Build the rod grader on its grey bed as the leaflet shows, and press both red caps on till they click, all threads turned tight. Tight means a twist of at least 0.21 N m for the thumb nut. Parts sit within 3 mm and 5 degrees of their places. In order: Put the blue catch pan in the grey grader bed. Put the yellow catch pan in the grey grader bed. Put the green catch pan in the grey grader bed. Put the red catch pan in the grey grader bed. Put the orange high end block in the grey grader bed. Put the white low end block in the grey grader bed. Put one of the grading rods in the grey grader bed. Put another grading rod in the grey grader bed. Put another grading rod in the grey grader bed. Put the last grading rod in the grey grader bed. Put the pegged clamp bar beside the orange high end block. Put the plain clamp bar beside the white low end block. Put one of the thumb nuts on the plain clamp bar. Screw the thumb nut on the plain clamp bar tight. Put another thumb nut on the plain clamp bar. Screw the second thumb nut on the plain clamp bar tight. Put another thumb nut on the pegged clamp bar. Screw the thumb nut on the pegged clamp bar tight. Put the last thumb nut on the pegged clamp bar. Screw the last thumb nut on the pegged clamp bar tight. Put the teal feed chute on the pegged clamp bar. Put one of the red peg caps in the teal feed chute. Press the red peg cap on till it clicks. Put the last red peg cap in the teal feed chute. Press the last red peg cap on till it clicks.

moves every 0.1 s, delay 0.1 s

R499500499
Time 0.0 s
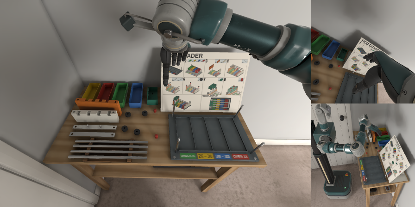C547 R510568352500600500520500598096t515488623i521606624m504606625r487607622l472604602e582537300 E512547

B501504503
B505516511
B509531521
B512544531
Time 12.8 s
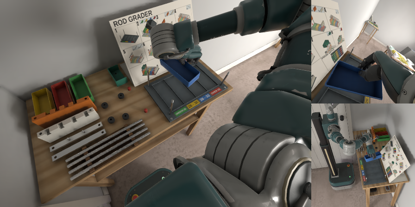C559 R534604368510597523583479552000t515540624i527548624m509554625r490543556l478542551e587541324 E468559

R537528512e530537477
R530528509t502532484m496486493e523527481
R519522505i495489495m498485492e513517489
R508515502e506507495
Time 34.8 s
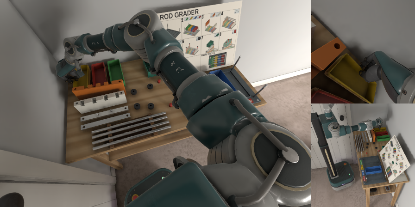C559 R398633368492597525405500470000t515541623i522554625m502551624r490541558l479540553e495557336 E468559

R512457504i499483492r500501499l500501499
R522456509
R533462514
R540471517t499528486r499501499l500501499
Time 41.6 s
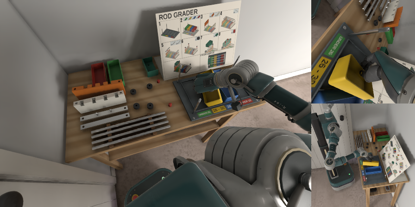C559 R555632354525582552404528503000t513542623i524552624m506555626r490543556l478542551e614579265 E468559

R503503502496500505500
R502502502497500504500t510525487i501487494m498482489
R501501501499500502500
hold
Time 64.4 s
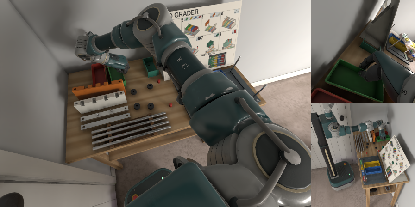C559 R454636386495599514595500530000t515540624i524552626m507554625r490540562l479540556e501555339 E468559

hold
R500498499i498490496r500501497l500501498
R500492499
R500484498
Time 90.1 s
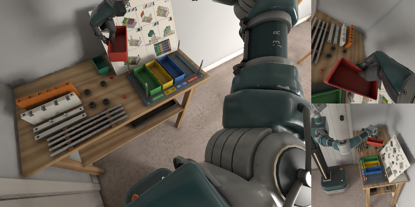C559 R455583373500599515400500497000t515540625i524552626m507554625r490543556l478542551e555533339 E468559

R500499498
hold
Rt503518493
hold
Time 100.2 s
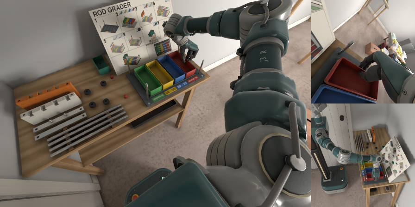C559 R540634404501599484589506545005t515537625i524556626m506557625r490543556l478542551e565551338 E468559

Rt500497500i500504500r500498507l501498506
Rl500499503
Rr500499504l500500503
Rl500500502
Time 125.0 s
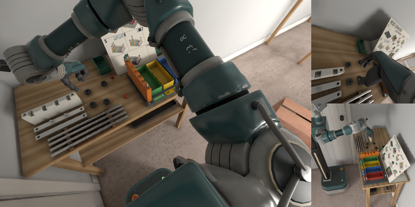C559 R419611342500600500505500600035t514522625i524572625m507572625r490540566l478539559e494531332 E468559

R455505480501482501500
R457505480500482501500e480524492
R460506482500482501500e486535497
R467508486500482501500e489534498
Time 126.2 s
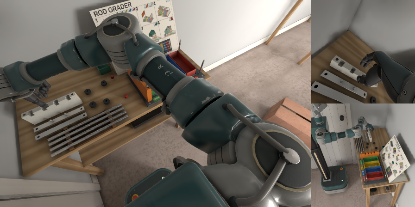C559 R387619328499600500447500585035t514522625i524572625m507572625r490540566l478539559e481555327 E468559

hold
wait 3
R501500500
hold
hold
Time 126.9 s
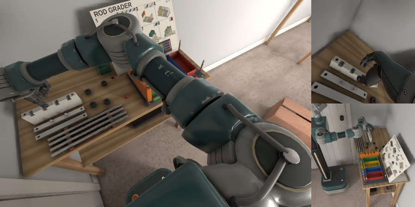C559 R387619329499600500447500585035t514522625i524572625m507572625r490540566l478539559e481555328 E468559

hold
R501504499
R502510499e502514501
R502518499e501524500
R501523499e500528498
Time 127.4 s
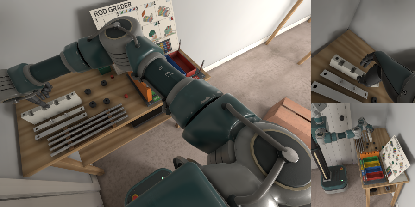C559 R388623329499600500447500585035t514522625i524572625m507572625r490540566l478539559e482559328 E468559

R500520499e500525497
R500514498e499519497
R500506499501500500500
hold
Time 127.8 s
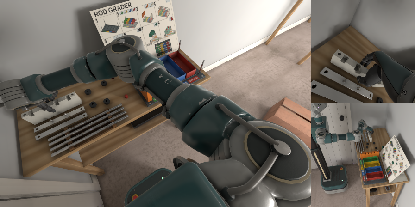C559 R388630329499600500447500585035t514522625i524572625m507572625r490540566l478539559e482567327 E468559

hold
Rt501504500i500497500m500498500
Rt501509500i500491500m500492500
Rt500506500i500493500m500494500
Rt501509498i500496499m500496499r500500499l500500499
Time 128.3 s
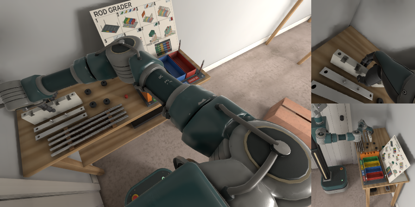C559 R388630329499600501447499585029t515525625i524569626m507570625r490540566l478539559e482567327 E468559

Rt502520494i499491497m499492497r500500497l500500498
Rt503530488i498487495m499487494l501500497
Rt503528488i498485495m499486494r500500497
Rt503528488i498484494r500500497l501501498
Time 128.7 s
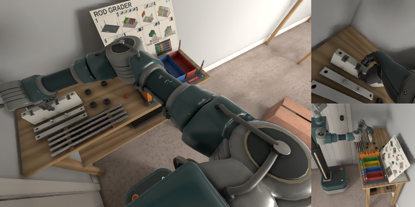C559 R388630329499600501447499585017t515533623i524564625m506564624r490540563l479539557e482567327 E468559

Rt503527489i498484495l501501498
Rr500500497l500500498
Rl500500498
R500498499r500501497l500500498
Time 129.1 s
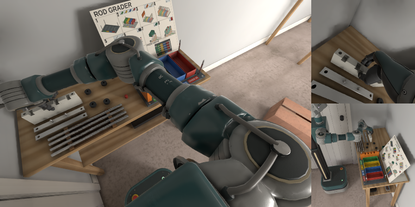C559 R388630329499600501447499585016t515533624i524564625m506564624r490540561l479540555e482567327 E468559

R500494499
R501489499r500501498l500501498e502502501
R504487501500502500500
R508488503500504500500r499501498
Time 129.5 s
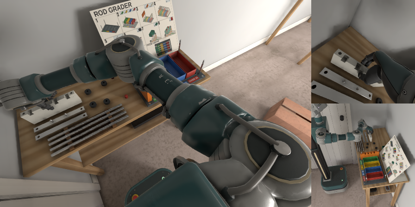C559 R388627329499600500447499585016t515533624i524564625m506564624r490541558l479541552e483567328 E468559

R516484509500507500500
R526481514500510500500
R535479519500512500500r500502499l500501499
R541478522500512500500
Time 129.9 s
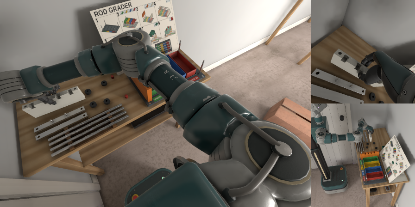C559 R397621334499600500458499591016t515533624i524564625m506564624r490542556l478541552e490563333 E468559

R544478525500512500500
R544480525500512500500
R544480524500512499500
R544480524500512499500e534493512
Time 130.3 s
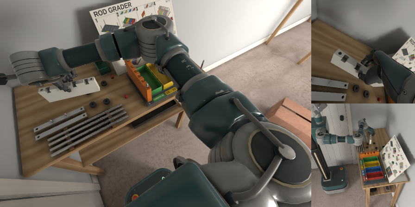C559 R415612345499600501475499597016t515533624i524564625m506564624r490543556l478542551e505558340 E468559

R544480524500512499500
R544481524500512500500
R543481525500512500500
R544481524500512499500
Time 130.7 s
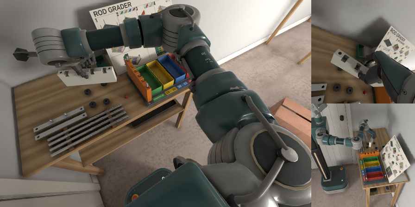C559 R432605354499600501491499600016t515533624i524564625m506564624r490543556l478542551e517556344 E468559

R544481524500512499500
R544482524500512500500
R545485523500513500500
R546488523500513499500
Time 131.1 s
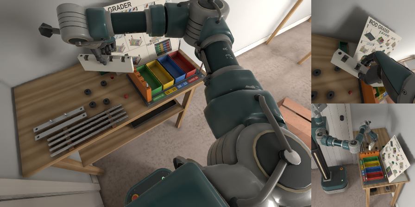C559 R451597365499600501509499600016t515533624i524564625m506564624r490543556l478542551e533552345 E468559

R547491522500513499500
R548494521500514500500
R549497520500514500500
R549498520500514500500
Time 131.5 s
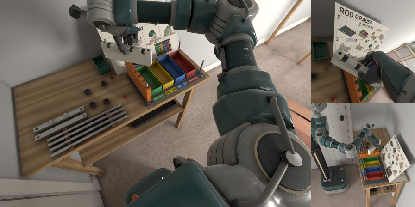C559 R472594376499600501529500596016t515533624i524564625m506564624r490543556l478542551e548551344 E468559

R549498519500514499500
R549499519500514499500
R549499519500514500500
R550500519500515500500
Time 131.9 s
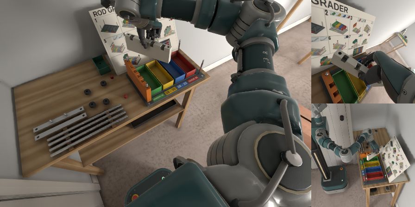C559 R493594385499600500548500588016t515533624i524564625m506564624r490543556l478542551e562552340 E468559

R550500519501515499500
R549501519501514499500
R549501519500514500500
R549501519500514500500
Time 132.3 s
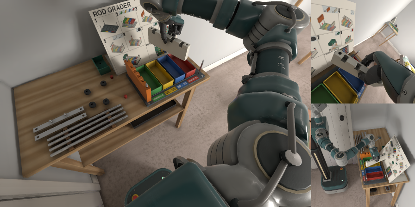C559 R515595394500600501566500575016t515533624i524564625m506564624r490543556l478542551e572553335 E468559

R548502518500514500500
R545503517501513500500
R538504514501511499500
R529504510500508499500
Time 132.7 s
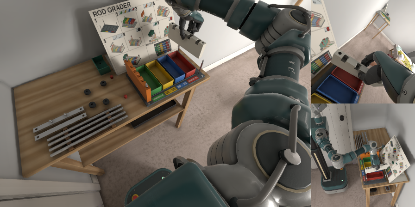C559 R536596402499600501580501560016t515533624i524564625m506564624r490543556l478542551e579554331 E468559

R516505506500505500500
R507505502t502527488i497484494m500487495
R502503499
hold
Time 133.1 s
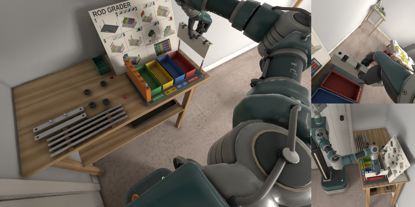C559 R544599406499600500585501553016t515533624i523564625m506564624r490543556l478542551e580554330 E468559

hold
hold
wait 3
R498498498
hold
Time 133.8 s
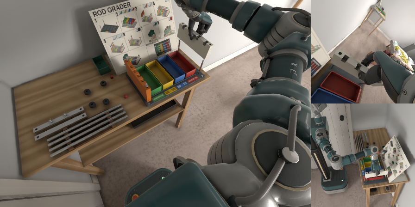C559 R545600406499600501585500553016t515533623i523564625m507564624r490543556l478542551e580555330 E468559

hold
hold
R500499498501501499500
R499502498501501498500
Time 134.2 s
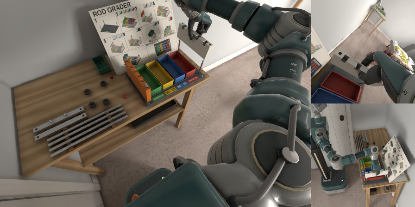C559 R544600406500600501585500553016t515533623i523564625m507564624r490543556l478542551e580555330 E468559

R498507498501501497500
R498510497501501497500
R499509497501501498500
R500507498
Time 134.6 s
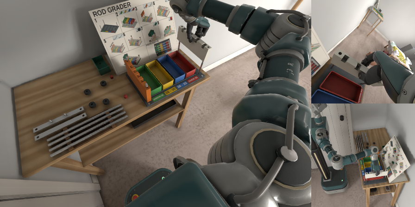C559 R544604405504600502586496551016t515533623i522564625m507564624r490543556l478542551e579556331 E468559

R500504499
hold
hold
hold
hold
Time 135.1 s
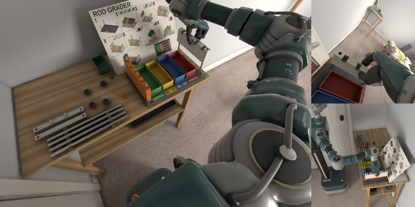C559 R544606406504600502586496551016t515533623i522564625m507564624r490543556l478542551e579556331 E468559

R499502498
R499507498
R499510498
R500509498
R500506498
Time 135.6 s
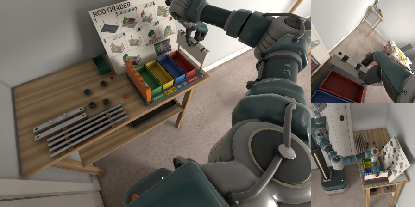C559 R544608406504600503586495551016t515533623i522564625m507564624r490543556l478542551e579557331 E468559

hold
hold
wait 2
R501503497
R501501496
